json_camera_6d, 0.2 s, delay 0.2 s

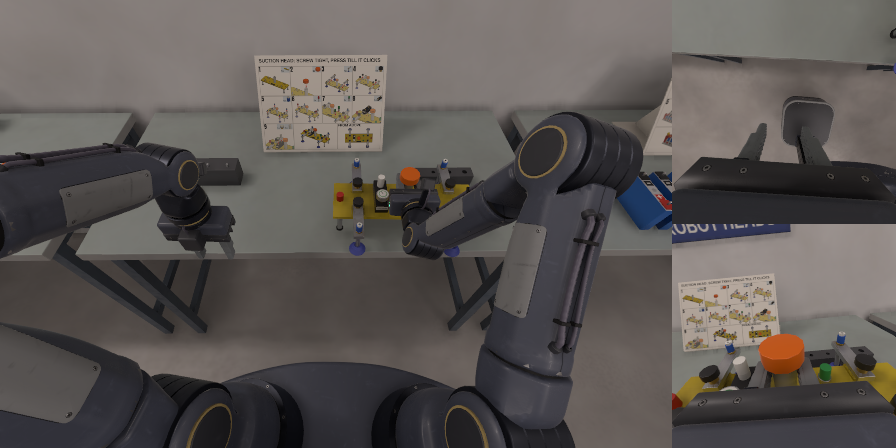R 183 -117 794, 1 -68 73, 100 1 -1, 30. L -240 56 613, 0 59 81, 100 2 -2, 48. Base. Head 1 54. Camera 1595, 0 -59 -81
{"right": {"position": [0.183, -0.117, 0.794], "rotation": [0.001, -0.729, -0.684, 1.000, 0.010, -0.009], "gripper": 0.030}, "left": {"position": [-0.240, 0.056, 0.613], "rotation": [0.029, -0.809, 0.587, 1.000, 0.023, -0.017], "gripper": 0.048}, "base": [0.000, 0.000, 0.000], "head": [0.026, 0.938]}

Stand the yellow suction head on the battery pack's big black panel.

{"right": {"position": [0.182, -0.163, 0.715], "rotation": [0.004, -0.718, -0.696, 1.000, 0.013, -0.007], "gripper": 0.000}, "left": {"position": [-0.240, 0.056, 0.613], "rotation": [0.029, -0.809, 0.588, 1.000, 0.022, -0.018], "gripper": 0.048}, "base": [0.000, 0.000, 0.000], "head": [0.026, 0.938]}
